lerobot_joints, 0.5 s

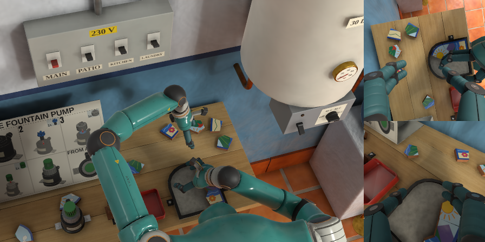R joints 38 19 -46 119 -158 82 -70, 406 63 75, 47 47 -75, 75 -66 6, 72, tips 0 -45 145, 12 44 147, -12 44 147. L joints 102 44 -90 82 -65 65 -131, 509 34 178, -2 -30 -96, -100 8 0, 72, tips 0 45 146, 12 -44 146, -12 -44 147. Torso joints 485. Base. Camera -470 338 1811, 53 -14 -84, -15 -99 7
{"right_j1.pos": 38.2, "right_j2.pos": 18.6, "right_j3.pos": -46.3, "right_j4.pos": 119.4, "right_j5.pos": -158.2, "right_j6.pos": 82.0, "right_j7.pos": -70.4, "right_grip.pos": 57, "right_thumb_x.pos": 0.0, "right_thumb_y.pos": -44.9, "right_thumb_z.pos": 145.4, "right_index_x.pos": 11.5, "right_index_y.pos": 44.3, "right_index_z.pos": 146.7, "right_middle_x.pos": -11.5, "right_middle_y.pos": 44.3, "right_middle_z.pos": 146.8, "left_j1.pos": 102.2, "left_j2.pos": 44.3, "left_j3.pos": -90.5, "left_j4.pos": 82.4, "left_j5.pos": -65.0, "left_j6.pos": 64.7, "left_j7.pos": -131.5, "left_grip.pos": 57, "left_thumb_x.pos": 0.0, "left_thumb_y.pos": 45.3, "left_thumb_z.pos": 145.5, "left_index_x.pos": 11.5, "left_index_y.pos": -44.0, "left_index_z.pos": 146.5, "left_middle_x.pos": -11.5, "left_middle_y.pos": -44.1, "left_middle_z.pos": 146.6, "t1.pos": 484.7, "forward.pos": 0.0, "left.pos": 0.0, "turn_left.pos": 0.0}

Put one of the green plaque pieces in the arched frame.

{"right_j1.pos": 57.2, "right_j2.pos": 6.9, "right_j3.pos": -57.0, "right_j4.pos": 91.9, "right_j5.pos": -160.1, "right_j6.pos": 71.2, "right_j7.pos": -61.5, "right_grip.pos": 57, "right_thumb_x.pos": 0.0, "right_thumb_y.pos": -45.1, "right_thumb_z.pos": 145.4, "right_index_x.pos": 11.5, "right_index_y.pos": 44.4, "right_index_z.pos": 146.8, "right_middle_x.pos": -11.5, "right_middle_y.pos": 43.9, "right_middle_z.pos": 146.8, "left_j1.pos": 97.8, "left_j2.pos": 51.5, "left_j3.pos": -90.5, "left_j4.pos": 92.6, "left_j5.pos": -68.5, "left_j6.pos": 42.6, "left_j7.pos": -110.7, "left_grip.pos": 57, "left_thumb_x.pos": 0.0, "left_thumb_y.pos": 45.4, "left_thumb_z.pos": 145.5, "left_index_x.pos": 11.5, "left_index_y.pos": -44.1, "left_index_z.pos": 146.4, "left_middle_x.pos": -11.5, "left_middle_y.pos": -44.2, "left_middle_z.pos": 146.6, "t1.pos": 485.4, "forward.pos": -0.1, "left.pos": 0.2, "turn_left.pos": 0.0}
